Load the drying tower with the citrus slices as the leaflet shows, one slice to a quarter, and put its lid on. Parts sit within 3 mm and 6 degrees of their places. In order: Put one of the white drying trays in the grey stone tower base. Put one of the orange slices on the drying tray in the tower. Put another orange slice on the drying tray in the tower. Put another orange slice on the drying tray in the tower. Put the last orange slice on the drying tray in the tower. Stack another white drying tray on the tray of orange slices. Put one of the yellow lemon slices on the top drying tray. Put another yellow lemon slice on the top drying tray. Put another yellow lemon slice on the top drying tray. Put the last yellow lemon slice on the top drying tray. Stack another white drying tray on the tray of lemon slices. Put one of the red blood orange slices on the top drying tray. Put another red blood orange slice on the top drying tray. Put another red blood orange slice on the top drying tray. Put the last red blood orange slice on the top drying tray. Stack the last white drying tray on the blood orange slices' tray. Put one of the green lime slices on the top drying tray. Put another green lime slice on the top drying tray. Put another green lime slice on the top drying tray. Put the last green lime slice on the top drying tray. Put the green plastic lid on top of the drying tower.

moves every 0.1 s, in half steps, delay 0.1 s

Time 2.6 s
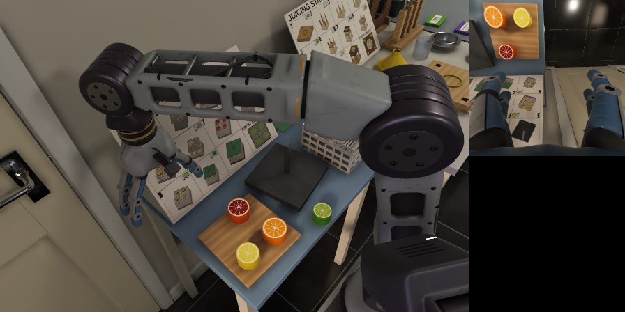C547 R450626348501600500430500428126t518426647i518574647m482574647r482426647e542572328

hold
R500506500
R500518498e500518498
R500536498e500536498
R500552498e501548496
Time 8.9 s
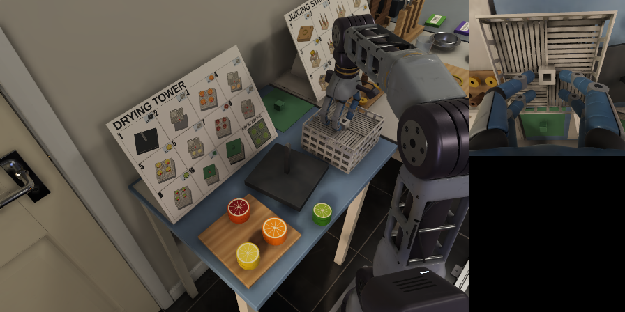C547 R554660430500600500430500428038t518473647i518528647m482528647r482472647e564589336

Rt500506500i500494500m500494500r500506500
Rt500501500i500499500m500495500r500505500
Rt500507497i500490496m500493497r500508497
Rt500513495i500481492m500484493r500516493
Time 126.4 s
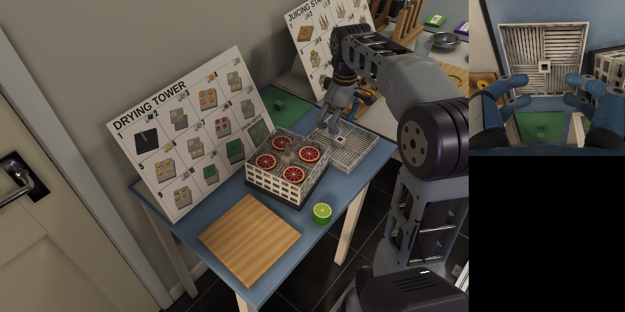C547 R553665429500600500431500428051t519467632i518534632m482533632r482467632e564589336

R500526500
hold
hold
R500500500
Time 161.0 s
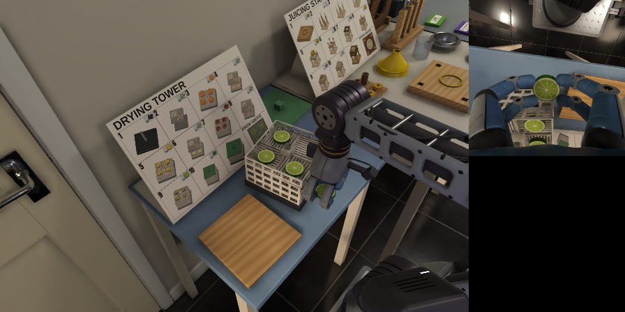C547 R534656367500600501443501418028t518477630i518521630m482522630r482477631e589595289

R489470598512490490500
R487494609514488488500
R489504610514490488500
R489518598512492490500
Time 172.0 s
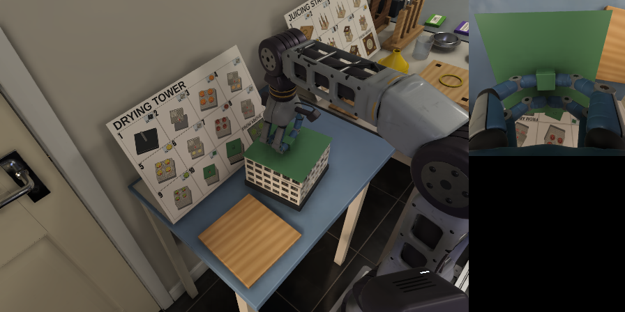C547 R512651401500600500442500418021t518481631i518518631m482508627r482492627e565588322

Rt500499500i500501500m500501500r500499500
hold
Rt500499499i500501499m500502500r500498500
Rt500499499m500502500r500498500
Rt500495500i500505500m500506501r500494501
Rt500493500i500508500m500513502r500487502
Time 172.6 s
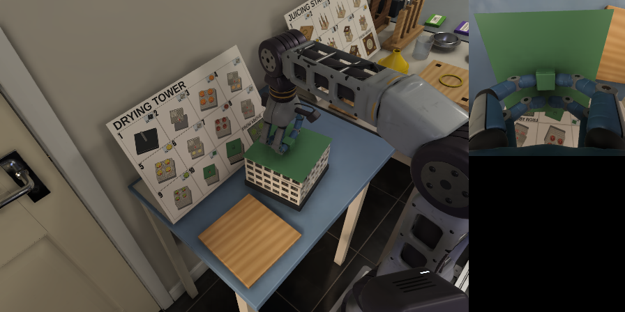C547 R512652401500600500442500418025t518478631i518519631m482509627r482490627e565588322

Rt500492500i500510500m500516503r500484503
R500498500t500492501i500510501m500517502r500484502
R500486500t500495501r500489501
R500470500t500499500i500503499
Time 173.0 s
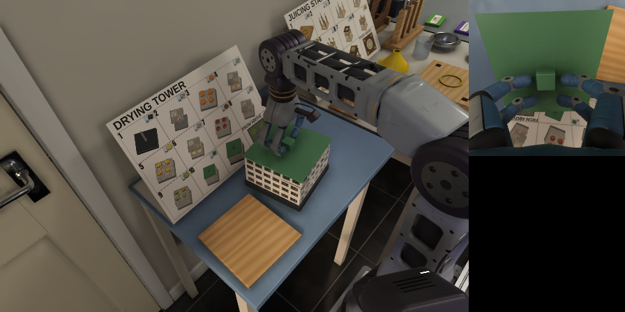C547 R512652401500600500442500418044t518469631i518529631m482525630r482475630e565588322

R500450500
R500434498t500501499
R500420498
R500412500
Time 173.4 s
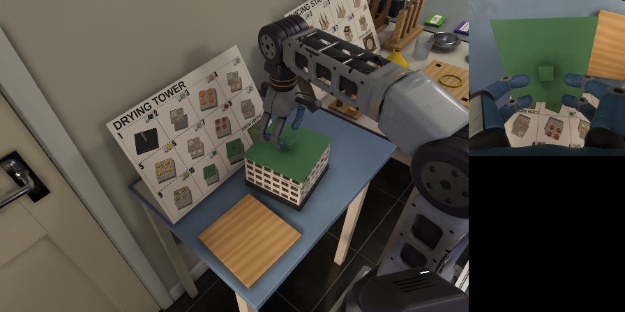C547 R512645401500600500442500418048t518468631i518532631m482531630r482469630e565588322

R500418500m500501501
R500430500
R500450500
R500466500
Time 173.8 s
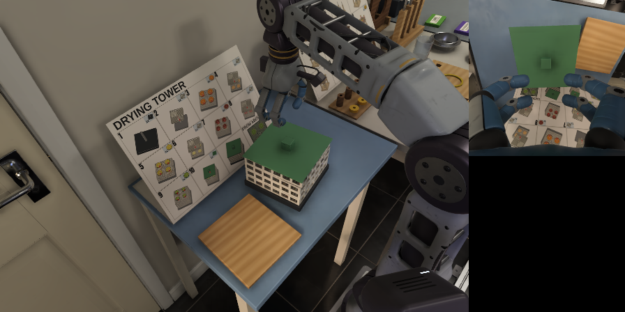C547 R512626401500600500442500418048t518468631i518532630m482532631r482469630e564588324

R500484500
hold
hold
hold
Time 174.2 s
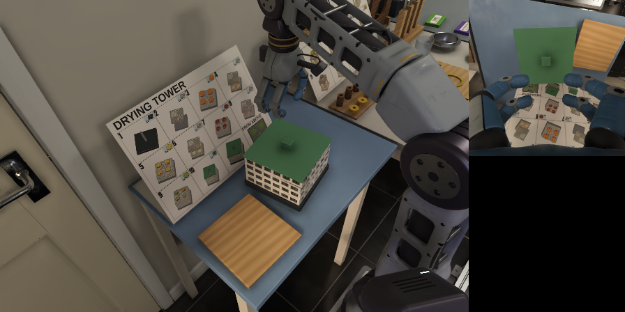C547 R512622401500600500442500418048t518468631i518532630m482532631r482469630e563588326

hold
hold
hold
hold
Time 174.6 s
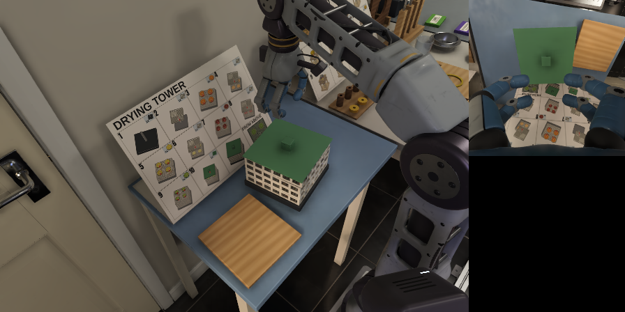C547 R512622401500600500442500418048t518468631i518532630m482532631r482469630e563588326

hold
hold
hold
hold
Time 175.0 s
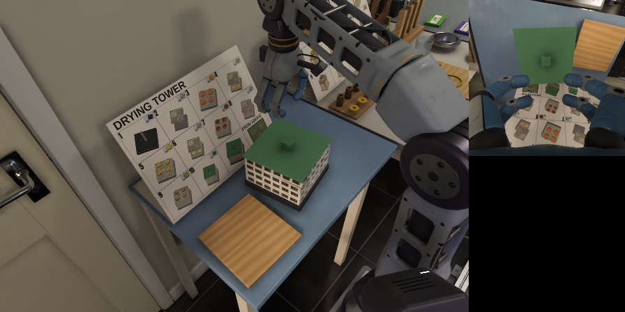C547 R512622401500600500442500418048t518468631i518532630m482532631r482469630e563588326

done
